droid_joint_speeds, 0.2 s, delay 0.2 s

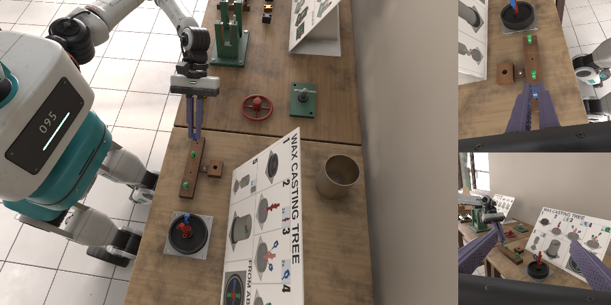R joints -10 30 80 137 -44 94 -17, 246 -292 295, 59 80 -7, 80 -59 -7, 128. L joints 73 81 -76 126 -67 58 -44, 372 184 78, 11 -64 -76, -99 -16 0, 11. Torso joints 249. Base. Camera 629 -199 794, -17 43 -88, 95 30 -4

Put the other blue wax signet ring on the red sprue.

[0.00, 0.02, 0.01, 0.00, 0.01, -0.01, 0.02, 0.00, 0.58, -0.98, -0.17, -0.12, -0.42, 0.36, 1.12, 1.00, -0.007, 0.000, 0.000, 0.00]
